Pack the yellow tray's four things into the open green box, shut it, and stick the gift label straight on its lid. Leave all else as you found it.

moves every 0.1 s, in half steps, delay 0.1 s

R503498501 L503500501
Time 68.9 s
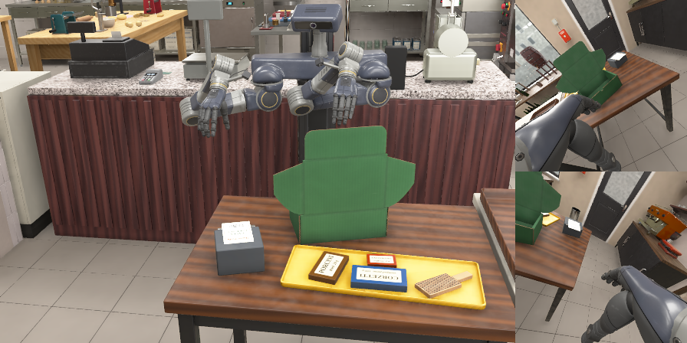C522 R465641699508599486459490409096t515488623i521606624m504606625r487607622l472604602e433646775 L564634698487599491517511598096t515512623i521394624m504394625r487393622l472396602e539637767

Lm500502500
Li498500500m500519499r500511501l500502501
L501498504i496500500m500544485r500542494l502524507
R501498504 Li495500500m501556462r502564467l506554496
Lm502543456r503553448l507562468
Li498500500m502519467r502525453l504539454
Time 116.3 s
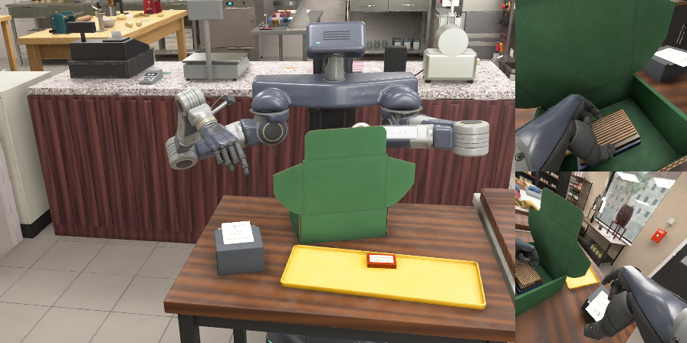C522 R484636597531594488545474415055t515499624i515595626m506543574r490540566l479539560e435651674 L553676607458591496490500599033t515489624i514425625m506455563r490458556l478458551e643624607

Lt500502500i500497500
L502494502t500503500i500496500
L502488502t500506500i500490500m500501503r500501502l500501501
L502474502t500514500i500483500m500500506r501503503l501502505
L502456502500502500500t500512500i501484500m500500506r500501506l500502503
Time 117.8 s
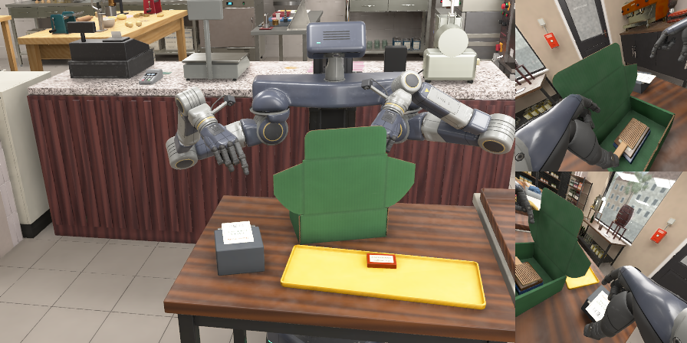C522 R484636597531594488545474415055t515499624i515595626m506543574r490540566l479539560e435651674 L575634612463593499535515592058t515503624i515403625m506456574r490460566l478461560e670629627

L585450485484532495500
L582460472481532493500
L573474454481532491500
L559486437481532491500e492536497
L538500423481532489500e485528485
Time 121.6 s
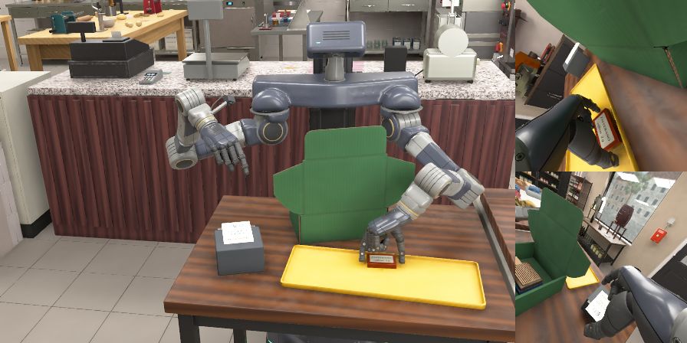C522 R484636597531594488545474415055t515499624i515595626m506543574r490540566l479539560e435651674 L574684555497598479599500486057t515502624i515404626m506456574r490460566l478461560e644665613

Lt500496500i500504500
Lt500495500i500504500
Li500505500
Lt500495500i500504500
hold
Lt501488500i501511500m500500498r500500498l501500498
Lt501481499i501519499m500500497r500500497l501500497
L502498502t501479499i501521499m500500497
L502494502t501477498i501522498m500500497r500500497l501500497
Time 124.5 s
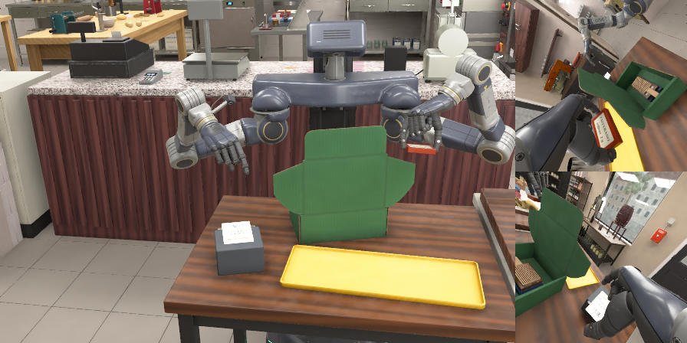C522 R484636597531594488545474415055t515499624i515595626m506543574r490540566l479539560e435651674 L602620589488593466599513499045t515494624i515413625m506455563r490457556l478459551e672636628

L439532573502498498500e500504502
L428546558502498496500e491500489
L423554542504498496500e484494477
L420558530504498496500e475494468
L419560518506498496500t499478498i502522498l500499500e462498455
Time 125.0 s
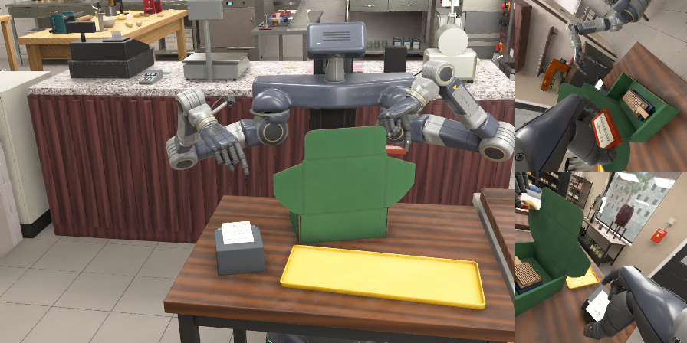C522 R484636597531594488545475415055t515499624i515595626m506543574r490540566l479539560e435651674 L584631607493594467600509503045t515494624i515413625m506455563r490457556l478459551e670634627

L419562512506498496500e456500449
L418564504506496496500e452494452
L420564498508496495500e450494454
L423564494510494495500t502478498e444496454
L429560489510492497500e445498460
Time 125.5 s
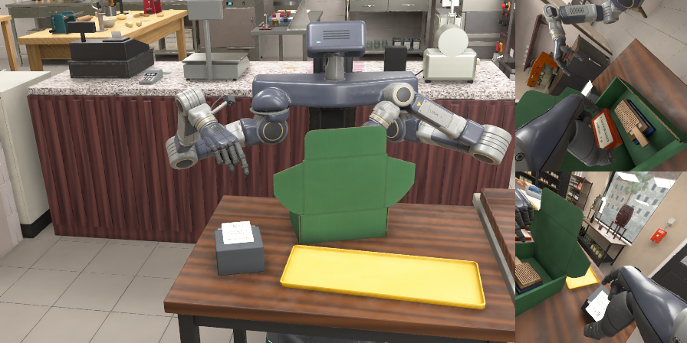C522 R484637597531594488545474415055t515499624i515595626m506543574r490540566l479539560e435651674 L562649609499596473600503506045t513494624i515413625m506455563r490457556l478458551e657633614

L447546490508494497500
L471530490506496498500
L488512495
hold
hold
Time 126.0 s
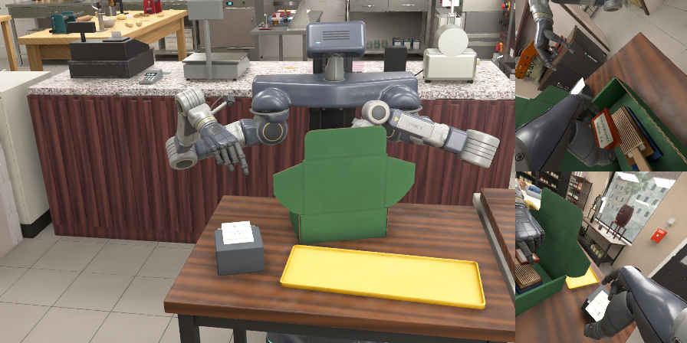C522 R484636597531594488545474415055t515499624i515595626m506543574r490540566l479539560e435651674 L552658607502598479599500510045t514494624i515413625m506455563r490457556l478458551e650633609

Lt503478498
L502502500
L502516502500498500500
L502534502
L502554502
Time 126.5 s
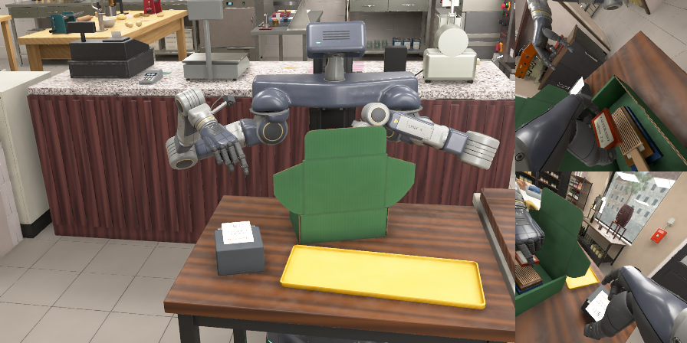C522 R484636597531594488545474415055t515499624i515595626m506543574r490540566l479539560e435651674 L552661607502598479599500511045t515494624i515413625m506455563r490457556l478458551e650635609

L502568502e515538509
L502558502
L502536502
L502516502
L502504502
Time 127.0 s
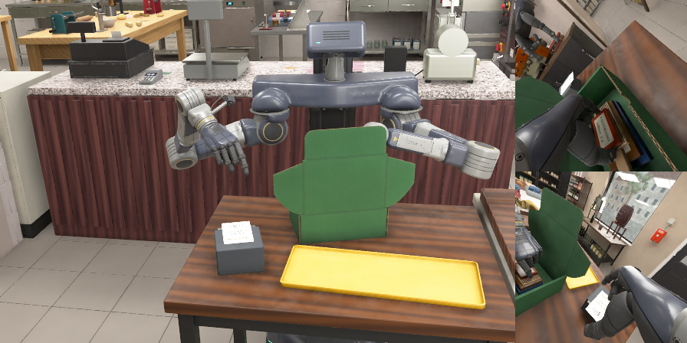C522 R484636597531594488545474415055t515499624i515595626m506543574r490540566l479539560e435651674 L552673607502598479599500511045t515494624i515413625m506455563r490457556l478458551e652642611

L502502502502500500500
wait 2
Rt500504500i500496500 L502500502t501483500i501516500
Rt500505500 L502498502t500494500i500505500
Rt500505500i500496500 L502496502t500501500i500499500
Rt500505500i500496500 Lt500502500i500498500
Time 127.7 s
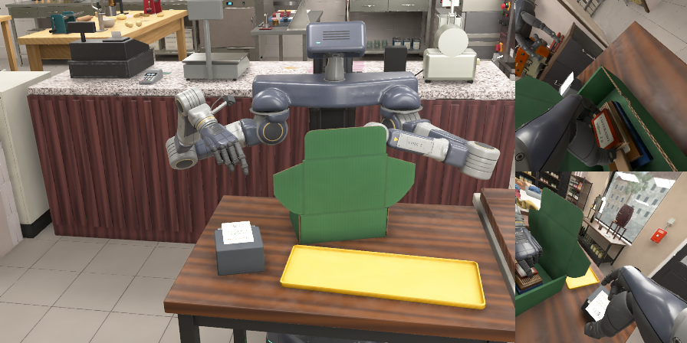C522 R484636597531594488545474415051t515502624i515592626m506543574r490540566l479539560e435651674 L552673607502598480599500511046t515495624i514412625m506455563r490457556l478458551e652642611

Rt500505500i500496500 L502492502t500503500i500497500
Rt500505500i500496500 L502488502t500504500i500496500
Rt500504500i500496500 L502476502t500507500i500493500m500501505r500502504l501502503
Rt500504500i500496500 L504464502500498502500m500500506r500501503l500501503
Rt500504500i500496500 L516454505501492508500m500500506r500502507l501502506
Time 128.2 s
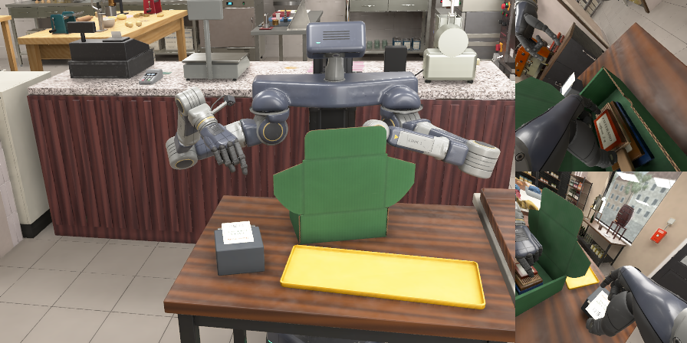C522 R484636597531594488545474415041t515508624i515586626m506543574r490540566l479539560e435651674 L552671607502598480599500511054t515500624i514407625m506456564r490457556l478458551e652640611

Rt500504500i500495500 L533450508501486514500i501499500m500500506r500500504l500501503
Rt500504500i500495500 L543462509502480520500m500501505r500500504e551512540
Rt500503500i500495500 L543478509504480520500t500499500r500500502l500500502e556524546
Rt500503500i500495500 L533488509503484516500m500500502r500500502
Rt500503500i500495500 L521492506501490510500r500500502
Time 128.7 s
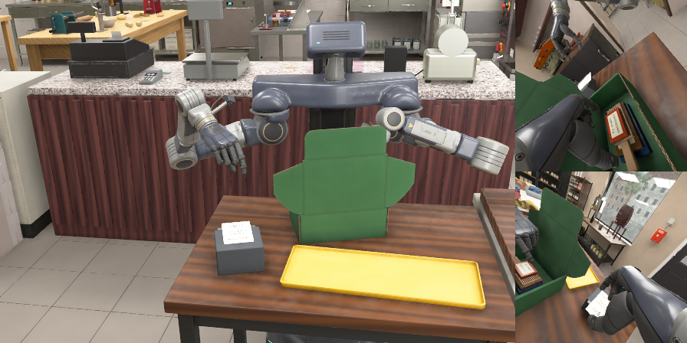C522 R484636597531594488545474415031t515514624i515578626m506543574r490540566l479539560e435651674 L561660609490598481596514526058t515504624i515403625m506457573r490459564l478460557e664643620

Rt500504500i500495500 L508496503500496504500r500500502l501500502
Rt500504500i500495500 Lr500501501
Rt500504500i500495500 Lr500501501
Rt500504500i500495500 L502500502l500501501
Rt500504500i500494500
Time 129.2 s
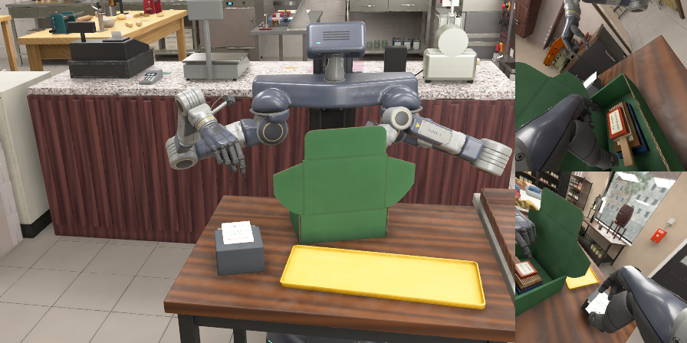C522 R484636597531594488545474415023t515519624i516571626m506543574r490540566l479539560e435651674 L562659609488597481594517529058t515503624i515403625m506456574r490459566l479460559e665644622

Rt500504500i500494500
R502500502t500504500i500494500
Rt500505500i500494500
Rt500505500i500494500
Rt500505500i500494500
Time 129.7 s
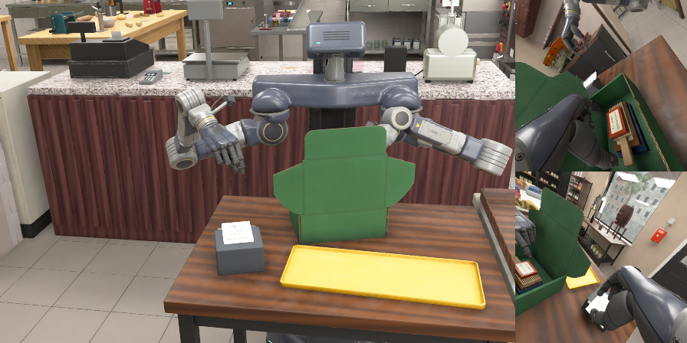C522 R484637597531594488545474415014t515524624i516564626m506543574r490540566l479539560e435651674 L562659609488597481594517529058t515503624i515403625m506456574r490460566l478461560e665644622

Rt499505500i500494500
Rt500505500i501494500
Rt500505500i501493500
R502498502t500505500i501494499
R502488502t500505500e500490498 L502490502e500492502
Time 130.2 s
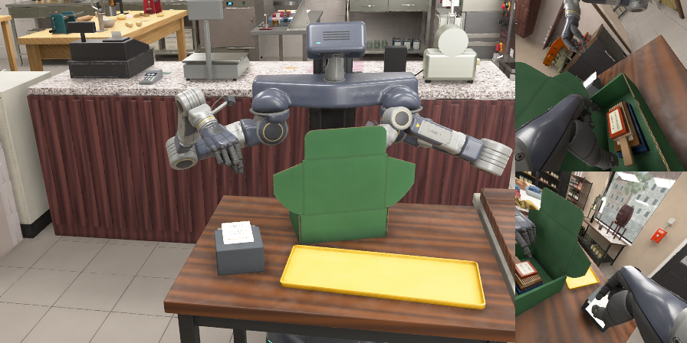C522 R484637597531594488545474415002t515532625i516555626m506543574r490540566l479539560e435651674 L562659609488597481594517529058t515503624i515403625m506456574r490460566l478461560e665644622

R502472502t500505500e500474498 L502474502e500474502
R502458502t500505500e500460498 L500458502e500460500
R502450502t500505500e500452496 L500448502e498454498
R500446502t500506500e500448496 L502444502e498452498
R500450502t501508497i501493498r500500499l500500499e500452498 L502450502e500454500
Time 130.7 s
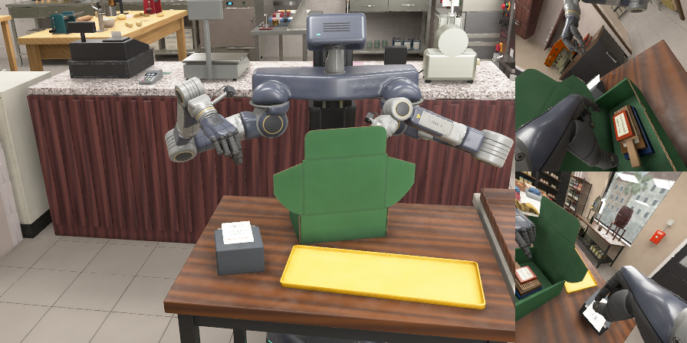C522 R484628597531594488545474415000t515538625i517551625m506543574r490540566l479539560e435643674 L562651609488597481594517529058t515503624i515403625m506456574r490460566l478461560e665636621

R502458502t501513495i502487495m500500497r500500497l501500497e500458500 L500460502e502458502
R502470502t500504498i501494498e502468504 L500472502e502468504
Rm500500497r500500497 Le500486502
Ri501496499m500500497r500500497l500501498
Rm500500497r500501498
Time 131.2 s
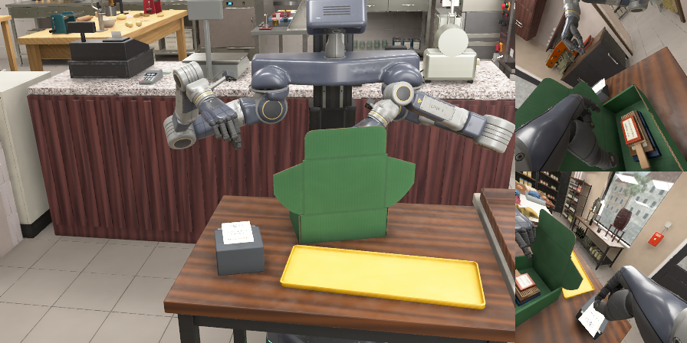C522 R484619597531594488545474415000t515540624i517551625m506543571r490540563l479539557e435633674 L562642609488597481594517529058t515503624i515403625m506456574r490460566l478461560e665627622

Rr500501498
Rl500501499
B499499500
Ri500497498 B494496503
Rt500504498 B485491509
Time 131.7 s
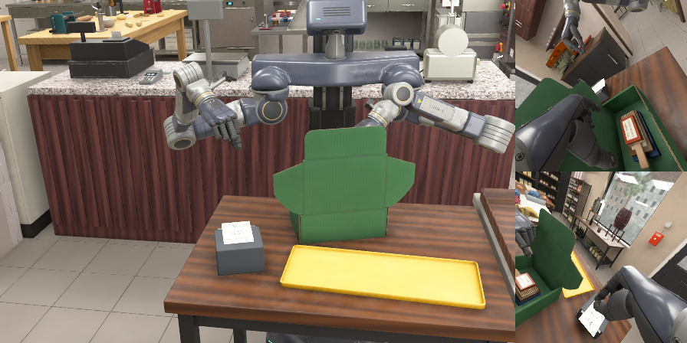C522 R484619597531594488545475415000t515540624i517551625m506543568r490541560l478540555e435634674 L562642609488597481594517529058t515503624i515403625m506456574r490460566l478461560e665627622

B474484515
Rt500504499i500501500m500500501r500500501l500499501 B465477519
Rt501506499i501501500m500500502r500500502l501499502 B457472523
B452468527
Rt500505498i500502500m500500502 B448465529
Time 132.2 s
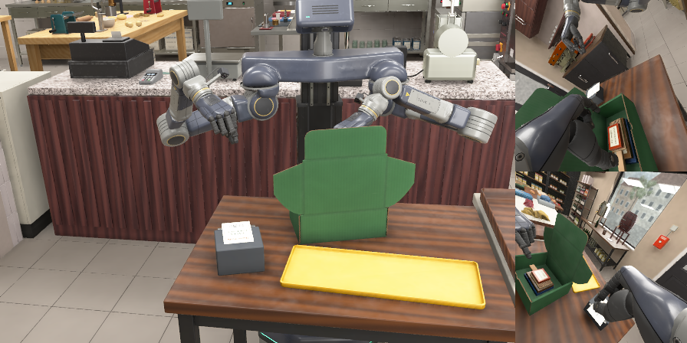C522 R480619613532594491552474418000t515538625i518549625m506543570r490541562l479540556e425633685 L557642631490597480592517536058t515503624i515403625m506456574r490460566l478461560e659627651

Rt500503499i499503501m500500502r500500502l500500501 B446464530
Rm500500502l500500502 B447465530
Rt500505499i500500499 B449466529
Rt501506498i501497498m500500499r500500499l500500499 B453468527
Rt502517493i503484493m500500498 B458472523
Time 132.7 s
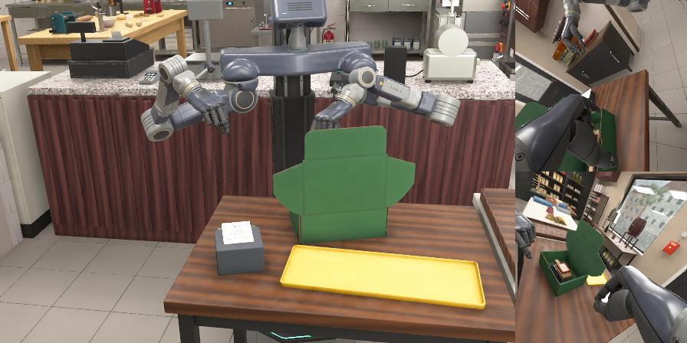C522 R473619633533594494561474425000t514540624i517552625m506543572r490541564l479540558e410633699 L547642660492597479587517546058t515503624i515403625m506456574r490460566l478461560e646627692

Rt501508497i501493498m500500497r500500497l501500497 B466478519
Rt501503499i501497499m500500497r500500497 B474484514
Rt501502499m500500497l500501498 B484490509
Ri501497499r499501498
Rr499501499
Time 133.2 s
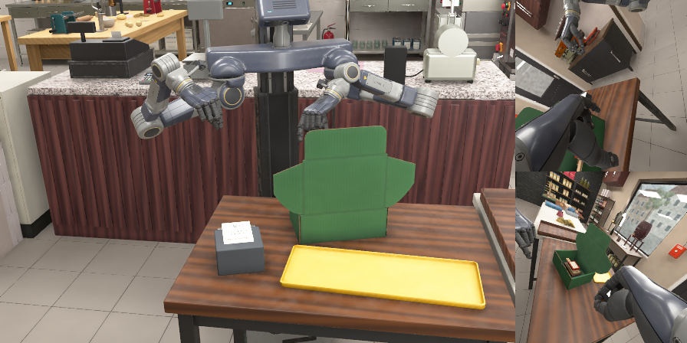C522 R468619642533594495564474428000t514541624i518552625m506543567r490541560l479540554e403633705 L542642673493597479585517550058t515503624i515403625m506456574r490460566l478461560e639627708

Ri500497499
Rm500500501r500500501
hold
hold
hold
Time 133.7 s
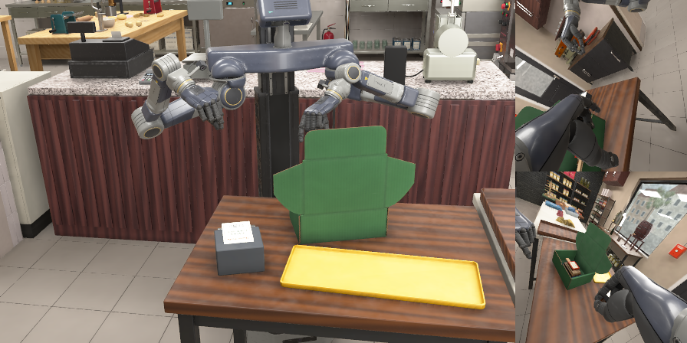C522 R469619642533594496564474428000t514541623i518552625m506543568r490541560l478541554e403633705 L542642672493597479585517550058t515503624i515403625m506456574r490460566l478461560e639627708

hold
R504498501 L504500499t501498500i500502500
R519490497498504498500 L511500492500500502500t501489500i500510500
R540480492498510498500 L521500481499498506500t501487500i500513500
R563472484498516498500 L536500467497496508500t500487500i500512500
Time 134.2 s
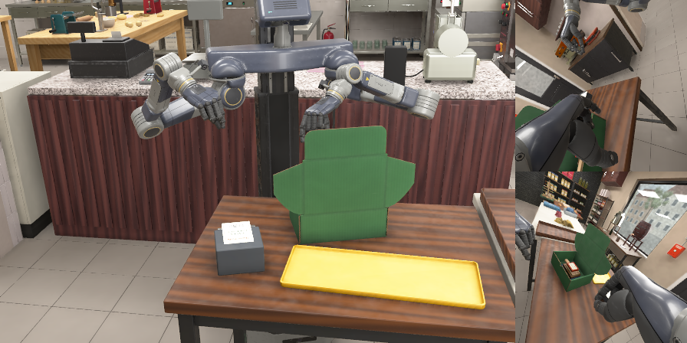C522 R473617640534594494561473425000t514541623i518552625m506543568r490541561l478541554e404632703 L544642669491597479584519550045t516495624i515412625m506456574r490460566l478461560e640629710

R582466479497520495500e511448459 L548502455496496510500t500495500i500504500
R591462474495522493500 L555502450496496512500t500485499i501514499m500500498r500500498l501499498
R594462472495524491500 L555504450496496514500t500497500i500505500m500501500r499500500l501500500
R594464472497524491500 L553506448496496514500t501487499i501515499m500500498r500500498l500499498
R592466470497524493500e539426446 L553506448498496512500t499505500i499495500m500500501r500500501l500500501e500532526
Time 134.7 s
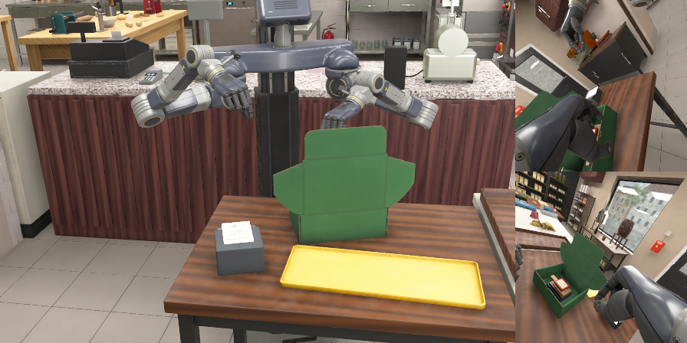C522 R494609633536592486545469416000t514541623i518552625m506543568r490541561l478541554e407620692 L556643657482595475580528553027t516482624i516424625m506457573r490460565l479461559e642640719

R592468468495524493500e553438436 L553508448498494512500e497526520
R593470466495524493500e576470419 L553510450496494512500t499508501e494528515
R593474464495524491500e590480417 L553512450496496512500e490528511
R591476460497524491500 L551514449496496512500
R590476458497524493500t500503499 L551516449496496512500
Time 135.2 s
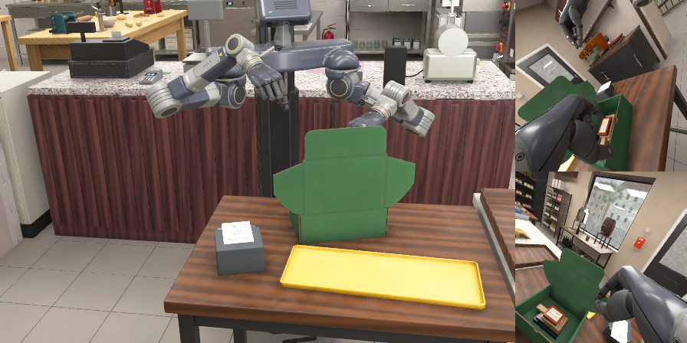C522 R522600621538589474522464409000t514541623i518552625m506543568r490541561l478541554e429604670 L572646641472592472574539555034t515487625i515420625m506456574r490460566l479461560e640649725

R588478457495524493500 L548518451496496510500
R585482453495522493500 L546520455496496510500
R579488448497520493500e589468474 L543524456496494510500
R569492446497518495500 L536526463499496508500
R557492446497514495500 L529526470499498506500
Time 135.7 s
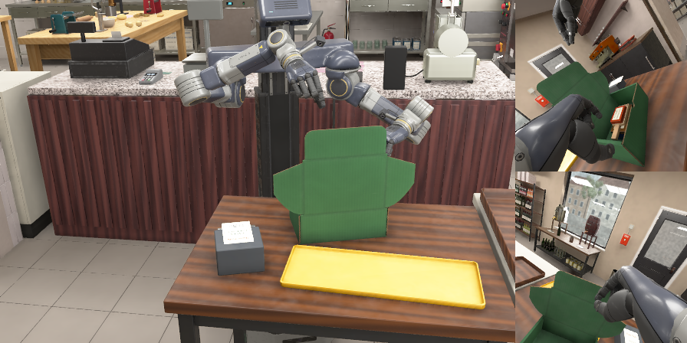C522 R543596609536586465503461408000t514541623i518552625m506543568r490541561l478541554e449595662 L583652629465588469568547557034t515487625i515420625m506456574r490460566l479461560e637655724

R543496446499510496500 L520526479497498506500e492512499
R531500444498508498500 L512528486497498504500
R519506444 L507530493
R511514447e527510494 L502532498
R501520454 L498530500
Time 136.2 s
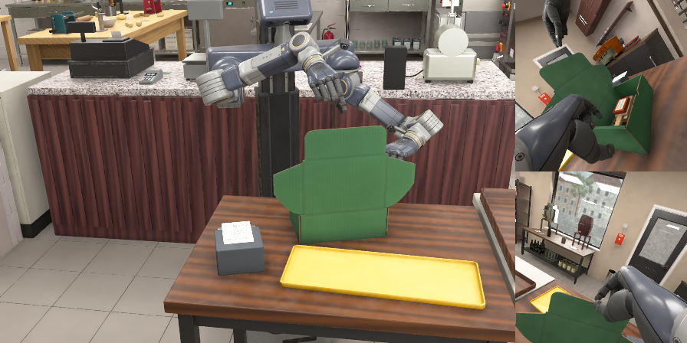C522 R554596593535585462496460408000t514541623i518552625m506543568r490541561l478541554e466594659 L588660624462587467565550557034t515487625i515420625m506456574r490460566l479461560e634658723

R499522467 L498524502
R497514483 L497514504
R497504495i501498499
L498498502
hold
hold
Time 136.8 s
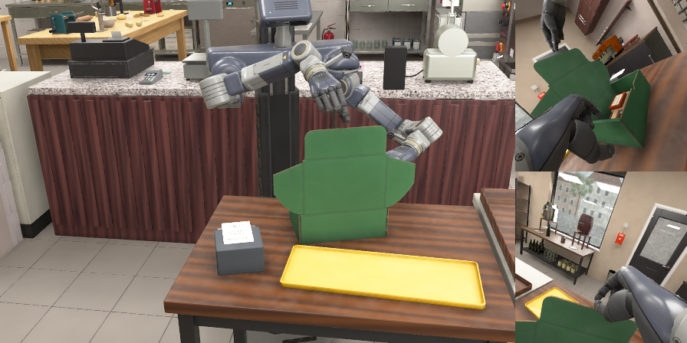C522 R554600587535585461496460408000t514541623i518552625m506543568r490541561l478541554e468597658 L588665624462587467565550557034t515487625i515420625m506456574r490460566l479461560e632661725

hold
R495498503
L496496501
R496498501i500497499
hold
Rt501503499
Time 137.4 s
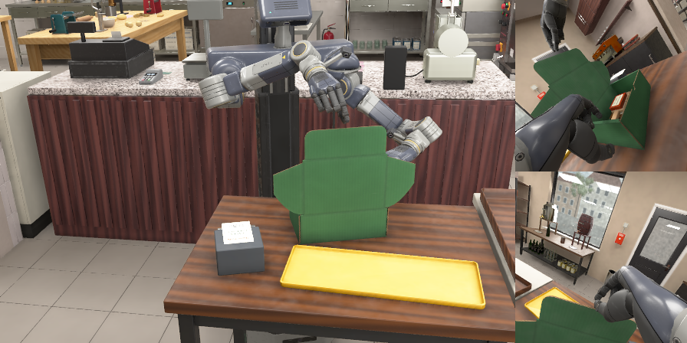C522 R554600587535585461496460408000t514541623i518552625m506543568r490541561l478541554e468597658 L587664624462587467565550557034t515487625i515420625m506456574r490460566l479461560e632661724

hold
R497504504 L498504502
R497512504 L497512504
R498516502500502500500 L497518504
R498516502 L498520502
R497514508 L500516502
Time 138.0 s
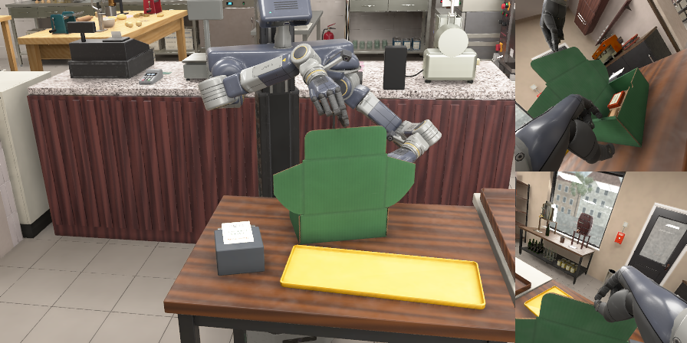C522 R554603587535585461495460408000t514541623i518552625m506543568r490541561l478541554e467598658 L587667624462587467565550557034t515487625i515419625m506456574r490460566l479461560e632663725

R495510515
R497506520 Li500502501
R495506521 Li500503501
R494508523e486498502 Li500504501
R496508526
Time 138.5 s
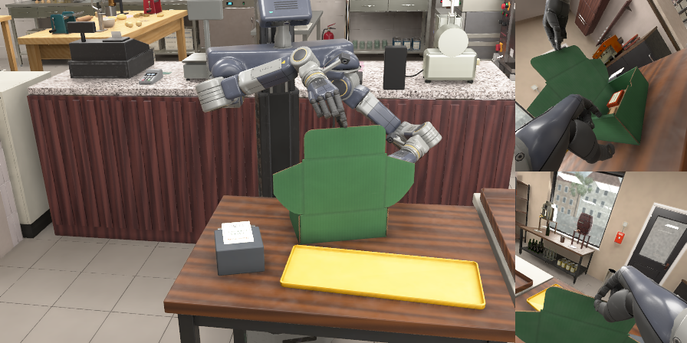C522 R553605592535585461495460409000t514541623i518553625m506543568r490541561l478541554e464599658 L587668624462586467565551557036t515487625i514417626m506456574r490460566l479461560e631664726

R496512528 Li501505500
R495516530i500495498 Li501505500
R495522534 Li501506500
R494530536i500495499
R495542534e486512500 Li501506500
